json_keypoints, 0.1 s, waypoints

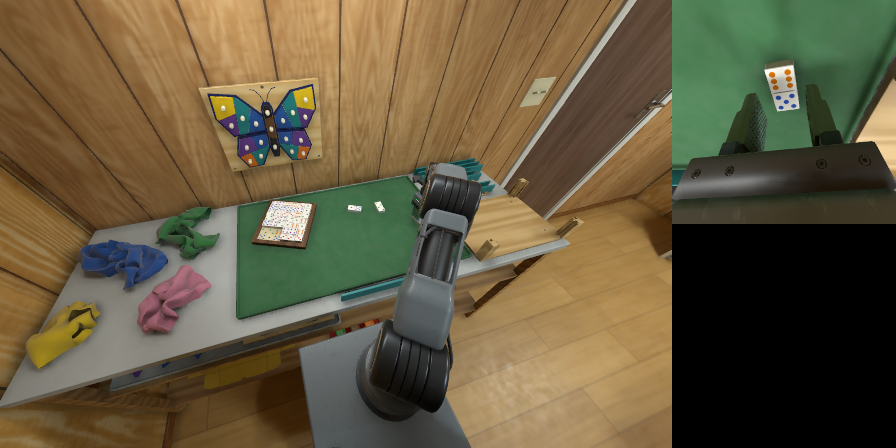R 521 -358 53, 0 0 -100, 13 -99 0, 42. Base. Camera 15 144 689, 64 -19 -75, -28 -96 0
{"arm": {"points": [520.5, -358.5, 173.0, 516.7, -327.4, 53.2, 524.8, -388.5, 52.9]}, "base": [0.0, 0.0, 0.000]}

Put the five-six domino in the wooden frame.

{"arm": {"points": [520.5, -358.4, 167.0, 516.9, -329.4, 47.1, 524.6, -386.5, 46.9]}, "base": [0.1, 0.0, 0.000]}
